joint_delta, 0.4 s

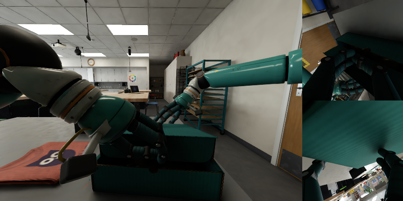R joints 86 51 -66 69 -60 65 66, 593 -82 89, -3 66 -75, -75 48 45, 110, tips 0 -64 146, 12 64 147, -12 63 147. L joints 54 44 -40 134 -123 67 157, 378 -27 111, 22 -71 -67, 34 70 -63, 0, tips 0 6 145, 12 -3 146, -12 -3 146. Torso joints 441. Base. Head -3 8. Camera 197 -5 240, 99 -5 -14, -5 -100 0

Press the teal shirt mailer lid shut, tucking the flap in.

R496507499520492484505485t500507501i500497500m500500501 L499503490493494488498501t500498499i500502499m500502499
